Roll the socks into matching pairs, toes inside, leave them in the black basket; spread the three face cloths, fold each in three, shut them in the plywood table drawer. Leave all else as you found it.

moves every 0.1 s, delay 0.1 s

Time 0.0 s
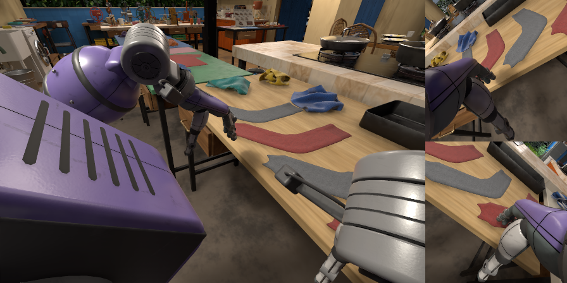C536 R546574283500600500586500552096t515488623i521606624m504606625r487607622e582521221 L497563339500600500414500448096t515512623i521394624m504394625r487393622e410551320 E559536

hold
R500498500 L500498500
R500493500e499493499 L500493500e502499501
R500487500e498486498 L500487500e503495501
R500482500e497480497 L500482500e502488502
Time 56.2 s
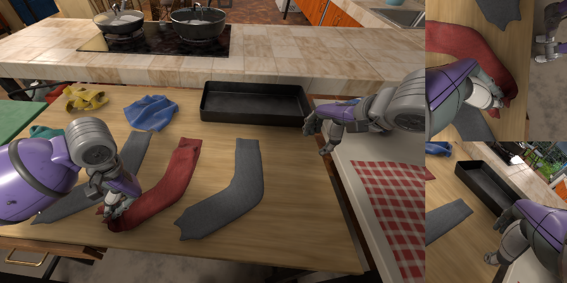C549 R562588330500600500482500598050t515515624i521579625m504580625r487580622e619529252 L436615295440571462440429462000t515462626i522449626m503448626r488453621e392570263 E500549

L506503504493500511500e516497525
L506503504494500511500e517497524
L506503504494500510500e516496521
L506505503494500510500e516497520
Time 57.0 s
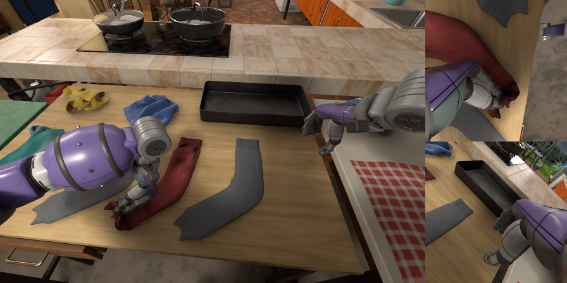C549 R562588330500600500482500598050t515515624i521579625m504580625r487580622e619529252 L440618298423541451465409478000t515462626i522449626m503448626r488453621e406566282 E500549

L504505502496500506500e514496513
L503506502496500505500e511497510
Lm501503498
Lt502478492
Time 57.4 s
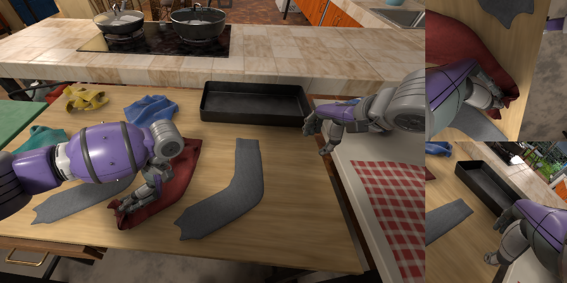C549 R562588330500600500482500598050t515515624i521579625m504580625r487580622e619529252 L441619299420532450473405482000t515463626i522449626m504452625r488453621e410564286 E500549

hold
hold
L502503499499501500500
L502502499499501499500e500496502
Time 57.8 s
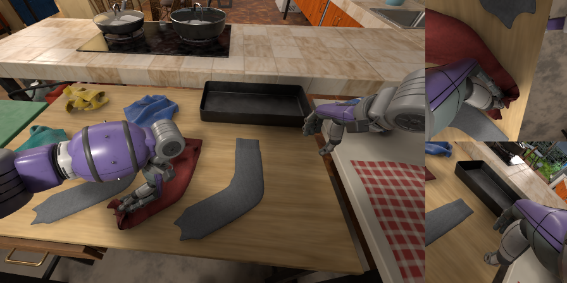C549 R562588330500600500482500598050t515515624i521579625m504580625r487580622e619529252 L441619299420533449473405482000t515463626i522449626m504452625r488453621e410564286 E500549

L501501499500500498500e499493503
L501500500500500498500e497493502
L501500500500501497500e497494501
L502500500500501497500e497494501
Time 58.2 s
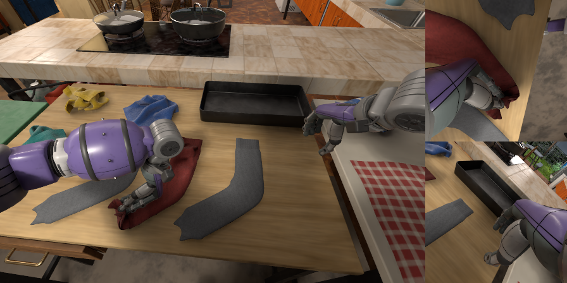C549 R562588330500600500482500598050t515515624i521579625m504580625r487580622e619529252 L442618299421535450471406481000t515463626i522449626m504451625r488453621e409561287 E500549

L502500500501500497500e497493501
L502500500501500497500e496493501
L504500502501500496500e498494502
L506501503502500497500e501495503
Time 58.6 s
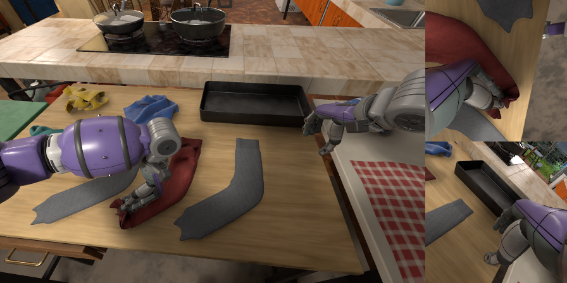C549 R562588330500600500482500598050t515515624i521579625m504580625r487580622e619529252 L442618299422540451466408479000t515462626i522449626m504450625r488453621e408558287 E500549

L507501504502500497500e502495503
L506502504501500497500e502495503
L504504503501500498500
L503504502501500498500
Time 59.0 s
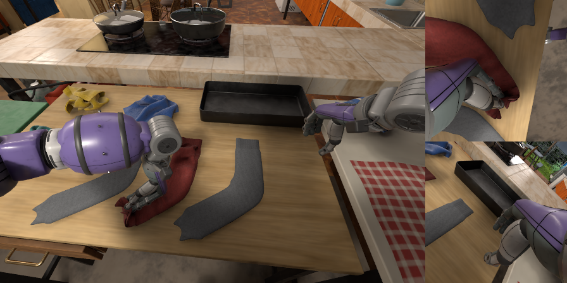C549 R562588330500600500482500598050t515515624i521579625m504580625r487580622e619529252 L445619301424544452462410477000t515462626i522449626m504450625r488453621e408556289 E500549

L502504501501500499500
hold
hold
hold
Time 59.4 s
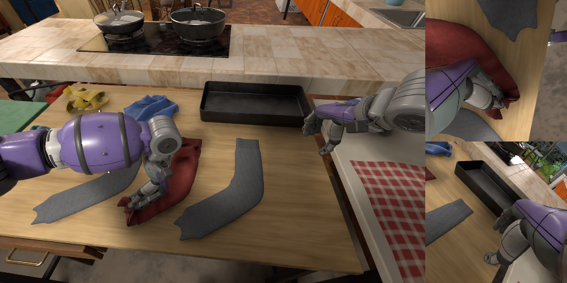C549 R562588330500600500482500598050t515515624i521579625m504580625r487580622e619529252 L446620302425547453460412475000t515463626i522449626m504451625r488453621e408556289 E500549

L500501500
L500500500500500499500
L500499500
L500498500500500499500
L500498501
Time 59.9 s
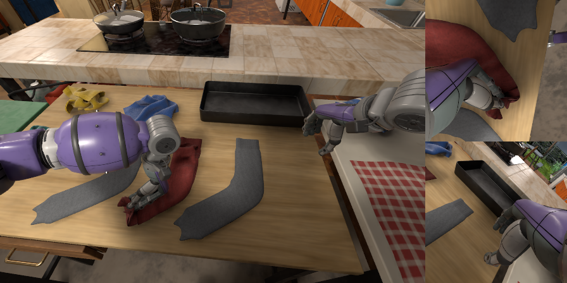C549 R562588330500600500482500598050t515515624i521579625m504580625r487580622e619529252 L446620302426548454459412475000t515463626i522449626m504450625r488453621e408556288 E500549

L500497501500500499500
L500497500501500499500
L499497500501500499500
L499497500501500498500
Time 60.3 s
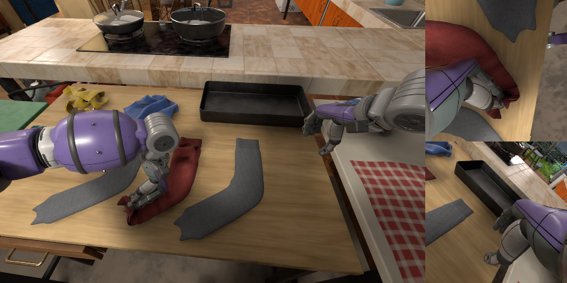C549 R562588330500600500482500598050t515515624i521579625m504580625r487580622e619529252 L446618302426550454458413474000t515462626i522449626m504449625r488453621e407555288 E500549

L500498500501500498500
L500498501501500498500
L500498501501500498500
L501499501501500498500
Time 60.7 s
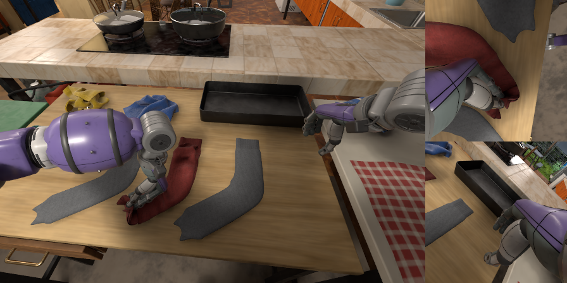C549 R562588330500600500482500598050t515515624i521579625m504580625r487580622e619529252 L446618302428552455455415473000t515462626i522449626m504449625r488453621e405555287 E500549

L502500501
L503500502501500499500
L505500504501500498500
L507500504501500498500
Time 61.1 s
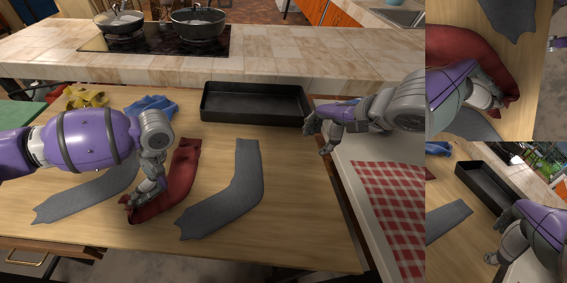C549 R562588330500600500482500598050t515515624i521579625m504580625r487580622e619529252 L447617303429555456453416472000t515462626i522449626m504449625r488453621e405554287 E500549

L507501504501500499500
L506501504501500499500
L505501503501500498500
L504501502501500498500
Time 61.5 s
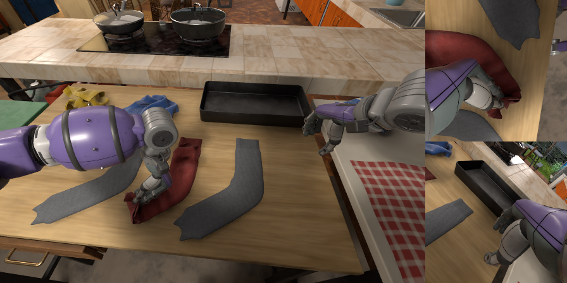C549 R562588330500600500482500598050t515515624i521579625m504580625r487580622e619529252 L450618305430557456451418470000t515462626i522449626m504449625r488453621e406555288 E500549

L503501502501500498500
L503502502
L502502501501500499500
L502503501502500499500
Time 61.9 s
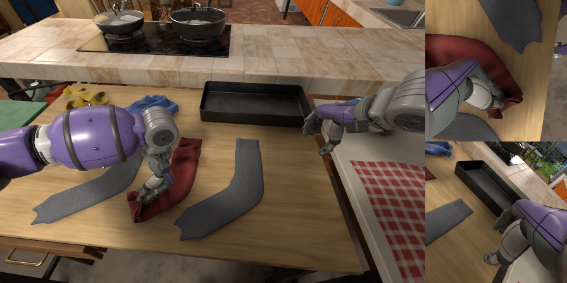C549 R562588330500600500482500598050t515515624i521579625m504580625r487580622e619529252 L451618305432559457449419469000t515462626i522449626m504449625r488453621e407555288 E500549

L501503501501500498500
L501503501
L501502500501500499500
hold
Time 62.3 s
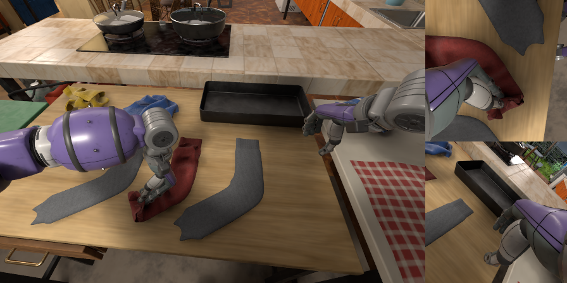C549 R562588330500600500482500598050t515515624i521579625m504580625r487580622e619529252 L452619306433561458448421468000t515462626i522449626m504449625r488453621e406556287 E500549

Lt502479493
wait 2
L500500501t502481494i498510496m500503498r500499501
L500499501t501492496i498502498m500497499r499493501
L501498501t500504498i499492499m500491499r500486500
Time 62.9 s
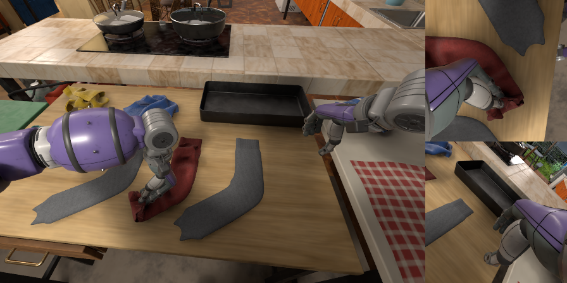C549 R562588330500600500482500598050t515515624i521579625m504580625r487580622e619529252 L452620306433562459447422468000t515462626i522449626m504449626r487452621e406556287 E500549

L501497501t500508499i499489499m500489500r500489500
L501497501t501509500i499489500m500490501r501491500
L501498500i500493500m500492501r500495500
Lt500502500i500498500m500494501
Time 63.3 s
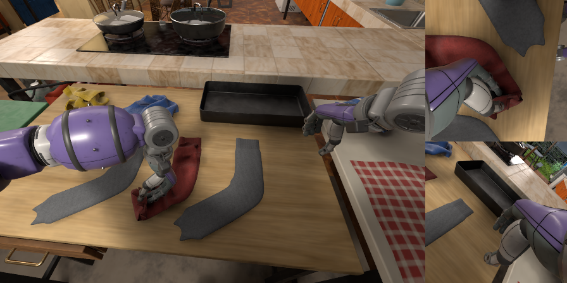C549 R562588330500600500482500598050t515515624i521579625m504580625r487580622e619529252 L452618306433562459447422468017t515469625i521437625m504438625r488438622e406555288 E500549

Lm500495501
Li500501500
hold
Lm499495501
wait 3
L505498504501499498500m500496502
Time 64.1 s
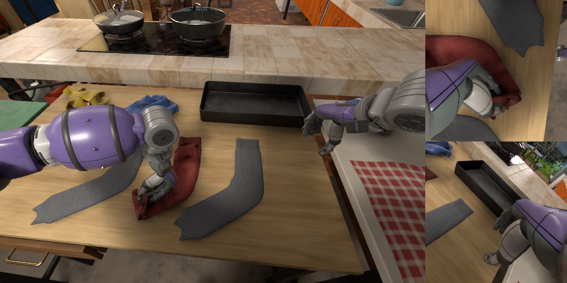C549 R562588330500600500482500598050t515515624i521579625m504580625r487580622e619529252 L453618306433562459447422467019t515470624i521437625m504436625r487436622e406555288 E500549

L510496507503499495500
L509495506505500493500
L505494504505500492500m500499500
L501493501505500491500m500503499
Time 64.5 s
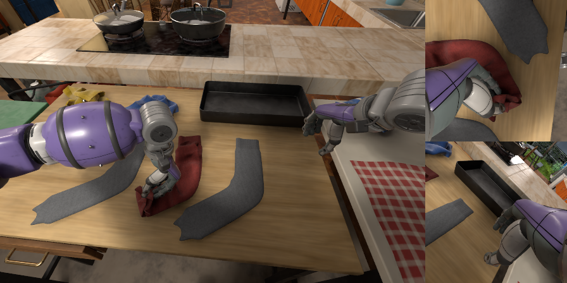C549 R562588330500600500482500598050t515515624i521579625m504580625r487580622e619529252 L456617308439569462441428463021t515470624i521437625m504433627r487436622e406555287 E500549

L499492499506500490500
L497492498507499489500m500503499
L497493498507499488500
L496493497507500488500
